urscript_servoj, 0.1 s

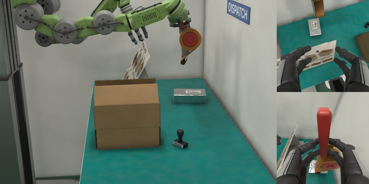R joints -2 65 24 19 94 -100 37, 759 57 436, 21 90 -39, 96 -11 25, 15, tips 18 -14 146, 18 17 147, -18 17 146, -18 -14 146. L joints -10 -6 89 57 64 -150 147, 564 100 344, 41 -13 -90, -29 -96 0, 64, tips 18 40 147, 18 -40 147, -18 -40 147, -18 40 147. Torso joints 713. Base. Camera 538 -1966 765, 0 95 -32, 100 -1 -2
servoj([-0.0423, 1.1263, 0.4222, 0.3355, 1.6441, -1.7528, 0.6527]) # right
rq_move(225) # right
set_thumb([0.018, -0.014, 0.146]) # right
set_index([0.018, 0.017, 0.147]) # right
set_middle([-0.018, 0.017, 0.146]) # right
set_ring([-0.018, -0.014, 0.146]) # right
servoj([-0.1830, -0.1062, 1.5481, 0.9876, 1.1257, -2.6119, 2.5609]) # left
rq_move(126) # left
set_thumb([0.018, 0.040, 0.147]) # left
set_index([0.018, -0.040, 0.147]) # left
set_middle([-0.018, -0.040, 0.147]) # left
set_ring([-0.018, 0.040, 0.147]) # left
set_torso([0.713])
set_base([0.000, 0.000, 0.0000])

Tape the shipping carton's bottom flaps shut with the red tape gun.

servoj([-0.0360, 1.1085, 0.4418, 0.3440, 1.6525, -1.7616, 0.6575]) # right
rq_move(255) # right
set_thumb([0.018, 0.014, 0.130]) # right
set_index([0.018, -0.024, 0.121]) # right
set_middle([-0.018, -0.023, 0.120]) # right
set_ring([-0.018, 0.024, 0.121]) # right
servoj([-0.1937, -0.1092, 1.5525, 0.9886, 1.1200, -2.6150, 2.5685]) # left
rq_move(125) # left
set_thumb([0.018, 0.039, 0.147]) # left
set_middle([-0.018, -0.040, 0.146]) # left
set_base([-0.005, -0.018, 0.0045])
